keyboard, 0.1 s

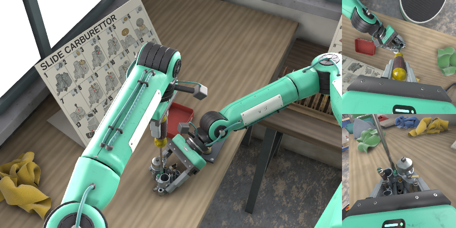R -33 1033 647, -72 47 -51, -58 1 82, 75. L -33 800 644, -2 100 1, -38 0 -92, 31. Base. Camera 1053, -1 76 65, 100 1 0

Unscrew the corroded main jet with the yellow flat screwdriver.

R> x10 L> e11 x31
